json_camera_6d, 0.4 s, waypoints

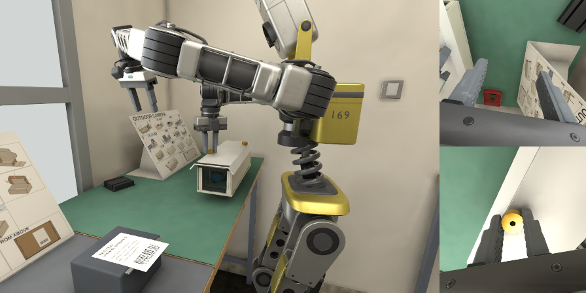R -35 12 834, -1 97 23, 92 -8 38, 23. L -240 -125 750, 12 86 49, -89 -12 43, 60. Base. Camera 368, 2 -97 -23
{"right": {"position": [-0.035, 0.012, 0.834], "rotation": [-0.392, -0.217, 0.894, 0.920, -0.078, 0.384], "gripper": 0.023}, "left": {"position": [-0.240, -0.125, 0.750], "rotation": [-0.429, 0.490, -0.759, -0.895, -0.115, 0.431], "gripper": 0.060}, "base": [0.000, 0.000, 0.000]}

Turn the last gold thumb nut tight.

{"right": {"position": [-0.035, 0.011, 0.834], "rotation": [-0.810, -0.146, 0.567, 0.586, -0.178, 0.791], "gripper": 0.038}, "left": {"position": [-0.240, -0.125, 0.750], "rotation": [-0.429, 0.490, -0.759, -0.895, -0.115, 0.431], "gripper": 0.060}, "base": [0.000, 0.000, 0.000]}
